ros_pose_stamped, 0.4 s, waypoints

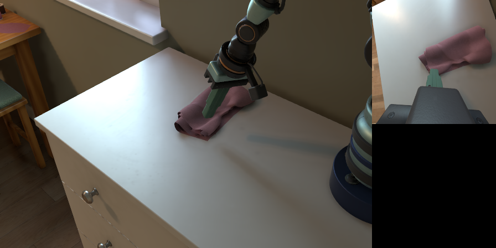R 305 -187 1009, 33 -20 -92, -87 -44 -22, 0. Camera 334 549 1573, 2 -78 -63, -100 1 -5
pose: {position: {x: 0.3050, y: -0.1865, z: 1.0085}, orientation: {x: -0.825, y: 0.530, z: -0.196, w: 0.004}}
gripper: {position: 0.0000}

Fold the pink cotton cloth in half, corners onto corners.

pose: {position: {x: 0.3184, y: -0.1732, z: 0.9986}, orientation: {x: -0.595, y: 0.772, z: -0.203, w: 0.090}}
